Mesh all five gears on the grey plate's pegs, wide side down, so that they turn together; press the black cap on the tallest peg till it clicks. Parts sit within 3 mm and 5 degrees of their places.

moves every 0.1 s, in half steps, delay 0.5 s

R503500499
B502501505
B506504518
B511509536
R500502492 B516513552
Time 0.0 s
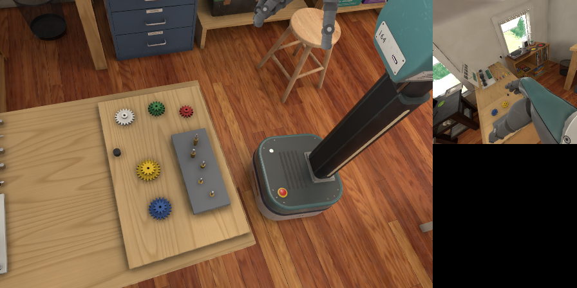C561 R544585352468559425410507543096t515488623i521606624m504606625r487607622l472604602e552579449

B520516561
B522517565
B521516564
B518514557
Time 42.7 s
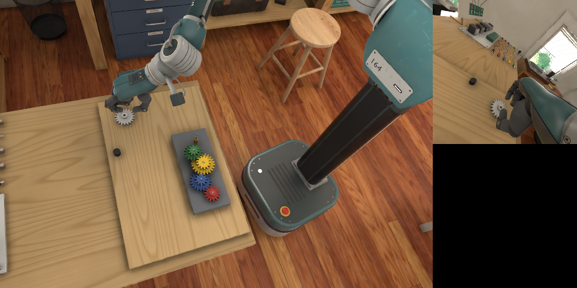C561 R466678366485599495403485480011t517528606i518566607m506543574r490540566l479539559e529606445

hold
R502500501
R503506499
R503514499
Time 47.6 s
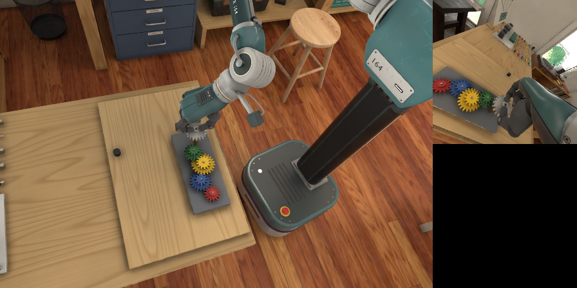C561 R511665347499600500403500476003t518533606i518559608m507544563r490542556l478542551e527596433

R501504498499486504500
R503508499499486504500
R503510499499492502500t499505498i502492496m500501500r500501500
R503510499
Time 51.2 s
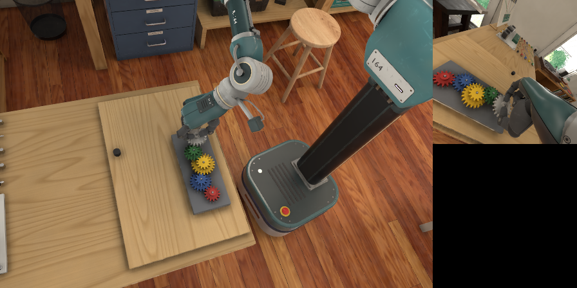C561 R511673348497600498404496472004t518533607i519558608m507545563r490543556l478542551e527601434

hold
hold
hold
hold
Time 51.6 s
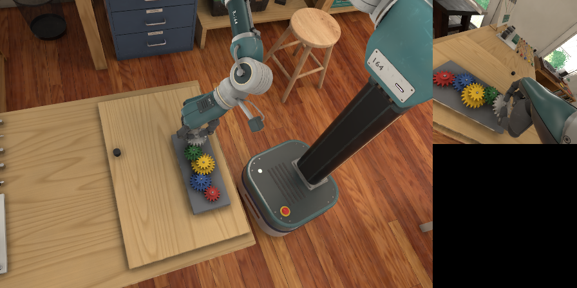C561 R511673348496600497404496472004t518533606i519559607m507545563r490543556l478542551e527602434

R503500499504496499500
R503498499511488499500
R503498497513486500500
R503502499506492500500
R503506499
R503510499
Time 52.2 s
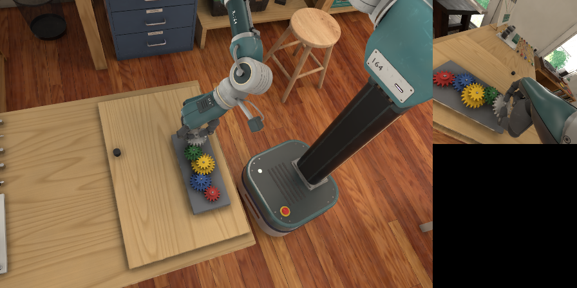C561 R511673348497600498404496472004t518533607i519558607m507545563r490543556l478542551e527601434

hold
R503500499t501506497i500494497
hold
hold
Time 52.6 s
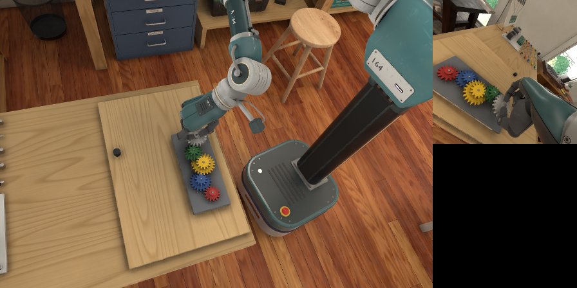C561 R511673348497600504406499465004t518533607i519558607m507545563r490543556l478542551e527600433

hold
hold
hold
R503500499502498501500
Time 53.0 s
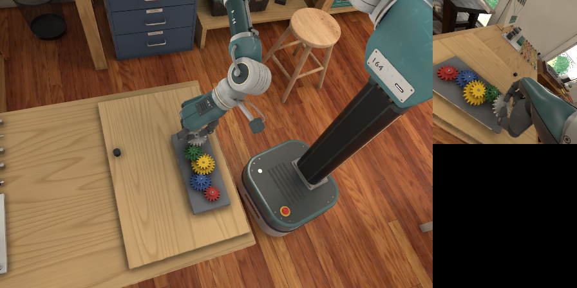C561 R511673347497600504406499465004t518533607i519558607m507545563r490543556l478542551e527600433

R503500499504494499500
R503498499506492500500
R503498497508490500500
R503498497510490501500
R503502497
R503506497502498501500
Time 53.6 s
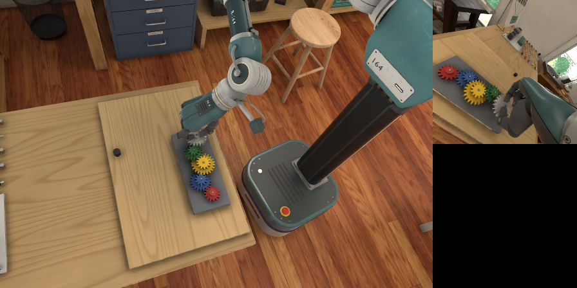C561 R511673347497600505407499464004t518533607i518558607m507545563r490543556l478542551e527600433

R503506499
R503506499
hold
hold
